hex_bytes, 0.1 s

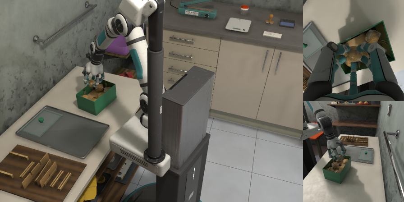R -346 1062 1536, -26 96 11, 89 28 -36, 40, tips 0 -28 147, 27 -9 146, 17 24 147, -16 22 147, -28 -9 147. Base. Camera 1223, 0 62 79, 100 0 0

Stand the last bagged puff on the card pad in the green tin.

80D804817806802820D6C800800800800800800800800800800800800800800800800800800
